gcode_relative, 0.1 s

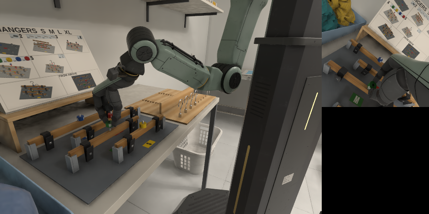R 109 494 102, 1 -2 -100, 81 58 -1, 7, tips 20 39 148, 21 77 149, 8 53 79, -13 50 71. Base. Camera -429 551 346, 86 -37 -36, -39 -92 2

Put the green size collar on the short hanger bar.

G91 G1 X0.0 Y0.1 Z-3.4 A0.0 B0.0 C0.0 S0.0
